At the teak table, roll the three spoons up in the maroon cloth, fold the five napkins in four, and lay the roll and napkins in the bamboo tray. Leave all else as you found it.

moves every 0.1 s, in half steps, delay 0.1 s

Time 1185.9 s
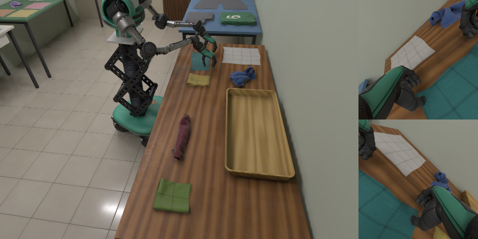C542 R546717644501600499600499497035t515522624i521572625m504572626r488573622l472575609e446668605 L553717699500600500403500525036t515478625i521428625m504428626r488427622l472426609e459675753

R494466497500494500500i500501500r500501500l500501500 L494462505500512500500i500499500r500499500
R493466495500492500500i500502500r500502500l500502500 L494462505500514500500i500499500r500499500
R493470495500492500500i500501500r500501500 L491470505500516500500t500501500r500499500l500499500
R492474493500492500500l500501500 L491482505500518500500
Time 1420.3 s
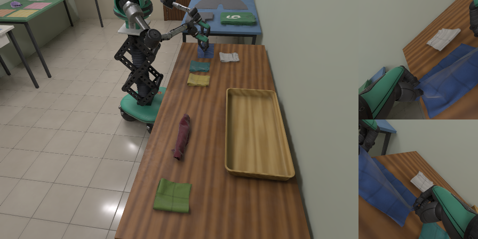C542 R539708686502600500600498505000t515548620i522556625m504551623r488551622l472552609e453658625 L548708744502600499403502523000t515459625i525452625m504451626r487453621l472452609e473657821

R520518499 L519516497501500502500
R521518498499500503500 L519518497
R521522496 L520520499
R519520497 L519520497
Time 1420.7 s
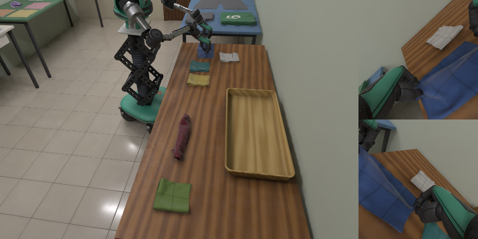C542 R543711686500600500600500505000t515548620i522556625m504551623r488551622l472552609e455658627 L552712743501600500403501523000t515459625i525452625m504451626r487453621l472452609e475658818

R517518498 L517518498501500502500
R513514500 L512514498
R509508500 L508510498
R504504498 L504504500
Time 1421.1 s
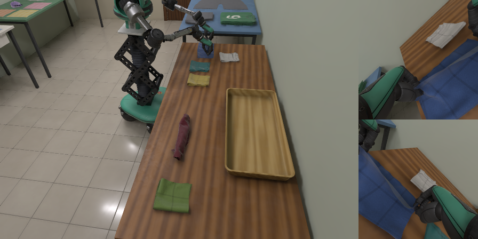C542 R547715686500600500600500505000t515548620i522556625m504551623r488551622l472552609e457659630 L555715743500600500403500524000t515459625i525452625m504451626r487453621l472452609e477659815

hold
hold
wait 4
R504502500499502503500 L502502499
R509506500499502507500 L504506500500500504500
